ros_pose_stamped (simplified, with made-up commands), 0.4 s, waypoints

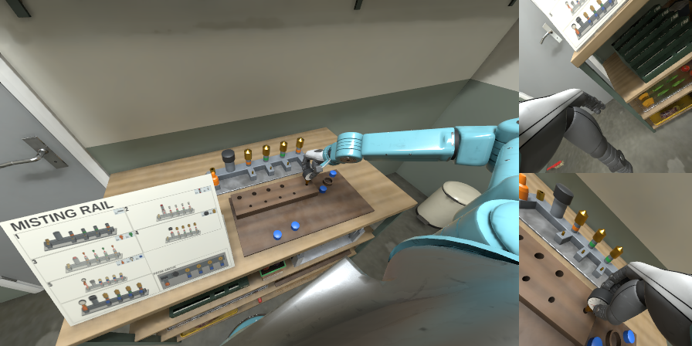R 427 -441 952, 0 0 -100, 98 -19 0, 14, tips 15 33 124, 24 62 125, 6 62 125. L 150 400 754, 0 0 -100, -100 0 0, 96, tips 15 12 123, 21 -106 124, 4 -106 125. Base. Head -30 46. Camera 117 -40 1432, 61 -35 -71, -50 -87 0
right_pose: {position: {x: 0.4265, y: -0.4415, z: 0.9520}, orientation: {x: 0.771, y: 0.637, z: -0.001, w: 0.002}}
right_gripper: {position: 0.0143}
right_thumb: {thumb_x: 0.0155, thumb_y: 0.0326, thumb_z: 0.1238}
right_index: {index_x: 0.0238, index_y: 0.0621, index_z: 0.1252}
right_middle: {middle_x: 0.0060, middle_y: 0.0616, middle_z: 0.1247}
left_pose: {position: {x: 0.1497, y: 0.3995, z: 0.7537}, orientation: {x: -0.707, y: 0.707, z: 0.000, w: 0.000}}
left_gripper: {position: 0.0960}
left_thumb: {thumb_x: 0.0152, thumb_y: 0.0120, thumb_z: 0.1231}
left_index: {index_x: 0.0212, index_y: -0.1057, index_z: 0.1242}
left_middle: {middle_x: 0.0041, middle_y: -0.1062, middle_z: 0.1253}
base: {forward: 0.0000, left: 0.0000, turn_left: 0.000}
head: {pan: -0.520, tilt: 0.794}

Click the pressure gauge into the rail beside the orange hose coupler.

right_pose: {position: {x: 0.4674, y: -0.3908, z: 1.0111}, orientation: {x: 0.774, y: 0.634, z: -0.002, w: -0.002}}
right_gripper: {position: 0.0002}
right_thumb: {thumb_x: 0.0181, thumb_y: 0.0570, thumb_z: 0.1141}
right_index: {index_x: 0.0217, index_y: 0.0493, index_z: 0.1213}
right_middle: {middle_x: 0.0060, middle_y: 0.0494, middle_z: 0.1198}
left_pose: {position: {x: 0.1497, y: 0.3996, z: 0.7536}, orientation: {x: -0.707, y: 0.707, z: 0.000, w: 0.000}}
base: {forward: 0.0000, left: -0.0001, turn_left: 0.000}
